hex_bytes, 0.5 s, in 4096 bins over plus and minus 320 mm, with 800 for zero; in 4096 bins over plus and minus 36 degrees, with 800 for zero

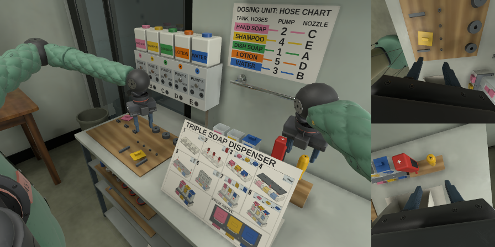R 348 410 500, 22 94 25, 73 1 -68, 57. L -180 488 777, 0 100 0, 89 0 46, 49. Base. Camera 669, 0 52 85, 100 0 0

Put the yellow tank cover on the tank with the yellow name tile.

8027FA8018008008007AA89B72BA467EC7EF691874800800800
